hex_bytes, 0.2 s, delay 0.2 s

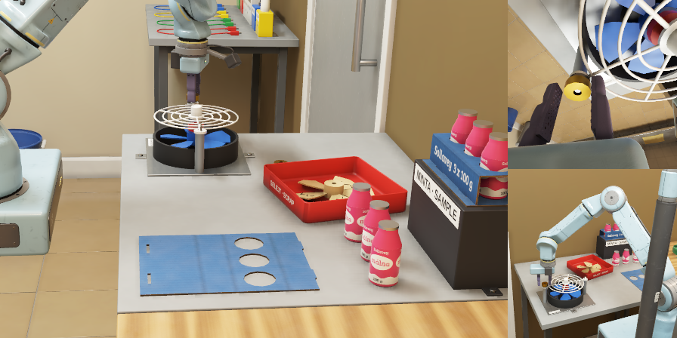R -113 465 1725, 0 100 0, -14 0 -99, 35. Base. Camera 572, 1 34 94, 100 -4 0

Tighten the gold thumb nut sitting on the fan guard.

7EE7E18008177F296AB0A800800800
